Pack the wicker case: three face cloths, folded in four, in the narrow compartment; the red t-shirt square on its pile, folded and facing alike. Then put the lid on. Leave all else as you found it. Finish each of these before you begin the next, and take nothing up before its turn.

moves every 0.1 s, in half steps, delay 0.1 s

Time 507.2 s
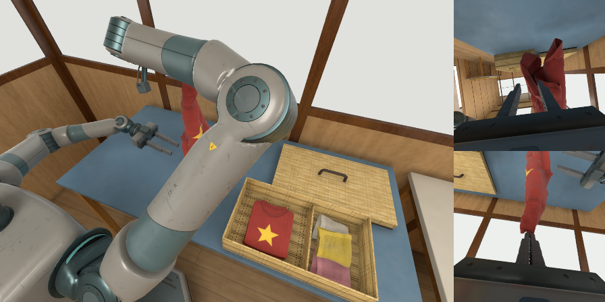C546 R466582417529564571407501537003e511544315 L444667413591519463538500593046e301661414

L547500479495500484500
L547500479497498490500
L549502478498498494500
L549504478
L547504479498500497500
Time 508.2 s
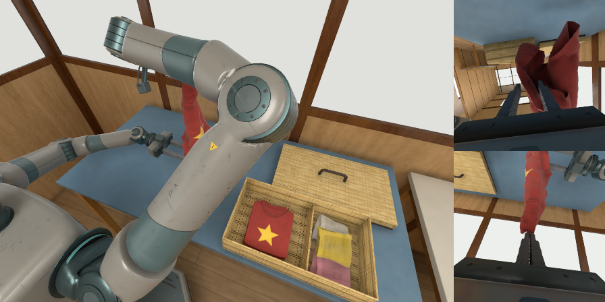C546 R466582417529564571407501537003e511543315 L461668406592509463538501593046e316669414

hold
hold
L499498498
hold
hold
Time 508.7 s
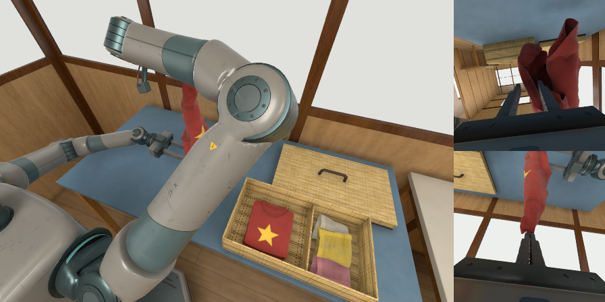C546 R466582417529564571407501537003e511543315 L461668406592509463538500593046e316670413

hold
L497498500
hold
hold
hold
hold
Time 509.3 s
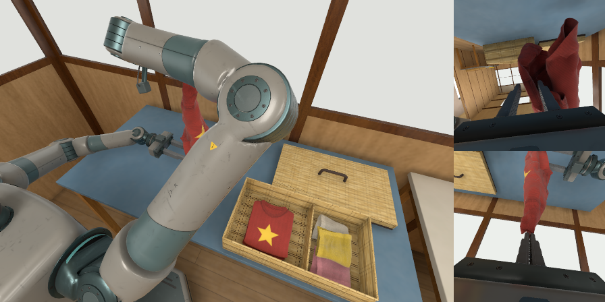C546 R466582417529564571407501537003e511543315 L461668406592509463538500593046e316670413

hold
hold
hold
hold
hold
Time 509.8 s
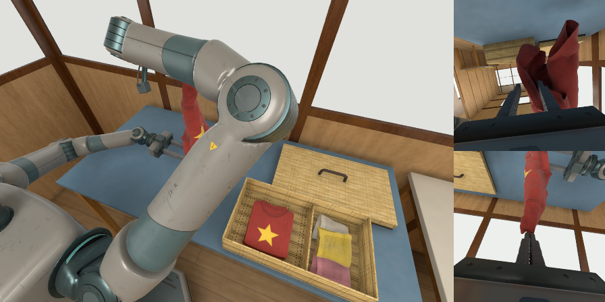C546 R466582417529564571407501537003e511543315 L461668406592509463538500593046e316670413

hold
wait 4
L505498496
L508498494
L512498493
L512498493
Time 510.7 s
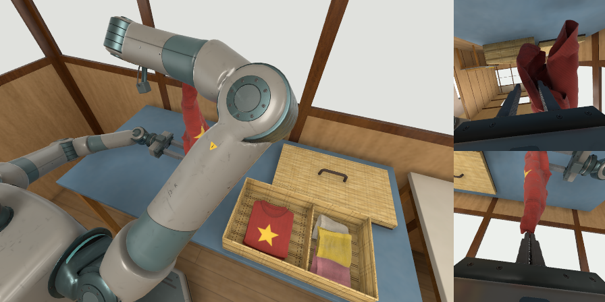C546 R466582417529564571407501537003e511543315 L462668406592509463538500593046e317670413

L509498495
hold
hold
L500496497500500500492
hold
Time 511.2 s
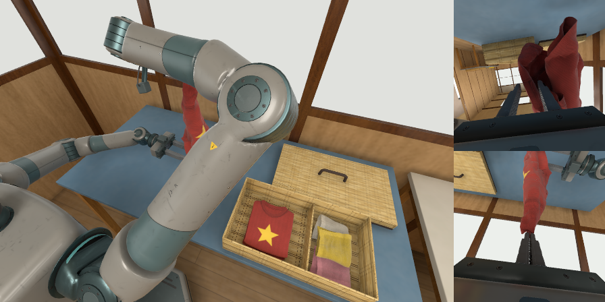C546 R466582417529564571407501537003e511543315 L463668405592509463538500593046e318670414

hold
L499498498
L499498498500500500491
hold
hold
